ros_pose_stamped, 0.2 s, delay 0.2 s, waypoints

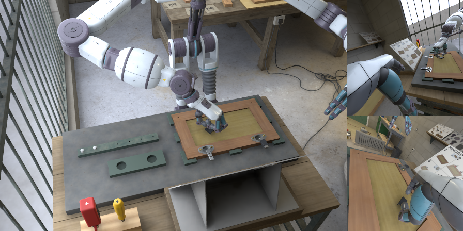R 589 -139 67, 8 5 -100, 73 68 9, 16, tips 24 32 133, 26 83 135, 8 54 92. L 712 318 192, -4 -42 -91, -55 76 -33, 119, tips 21 14 152, 30 -130 154, 6 -130 154. Base. Camera 1407 -522 1078, -67 18 -72, 26 96 0
right_pose: {position: {x: 0.5893, y: -0.1386, z: 0.0669}, orientation: {x: 0.397, y: 0.917, z: 0.040, w: 0.024}}
right_gripper: {position: 0.0159}
right_thumb: {thumb_x: 0.0244, thumb_y: 0.0320, thumb_z: 0.1333}
right_index: {index_x: 0.0259, index_y: 0.0825, index_z: 0.1352}
right_middle: {middle_x: 0.0084, middle_y: 0.0540, middle_z: 0.0922}
left_pose: {position: {x: 0.7124, y: 0.3178, z: 0.1916}, orientation: {x: 0.278, y: -0.936, z: 0.201, w: 0.081}}
left_gripper: {position: 0.1190}
left_thumb: {thumb_x: 0.0214, thumb_y: 0.0135, thumb_z: 0.1519}
left_index: {index_x: 0.0299, index_y: -0.1296, index_z: 0.1536}
left_middle: {middle_x: 0.0058, middle_y: -0.1301, middle_z: 0.1545}
base: {forward: 0.0000, left: 0.0000, turn_left: 0.000}

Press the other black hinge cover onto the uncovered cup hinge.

right_pose: {position: {x: 0.5928, y: -0.1377, z: 0.0710}, orientation: {x: 0.258, y: 0.965, z: 0.041, w: 0.013}}
right_gripper: {position: 0.0138}
right_thumb: {thumb_x: 0.0244, thumb_y: 0.0340, thumb_z: 0.1328}
right_index: {index_x: 0.0260, index_y: 0.0821, index_z: 0.1352}
right_middle: {middle_x: 0.0084, middle_y: 0.0541, middle_z: 0.0919}
left_pose: {position: {x: 0.7121, y: 0.3175, z: 0.1903}, orientation: {x: 0.278, y: -0.936, z: 0.201, w: 0.081}}
left_thumb: {thumb_x: 0.0213, thumb_y: 0.0135, thumb_z: 0.1519}
left_index: {index_x: 0.0300, index_y: -0.1296, index_z: 0.1536}
base: {forward: -0.0002, left: -0.0001, turn_left: -0.001}
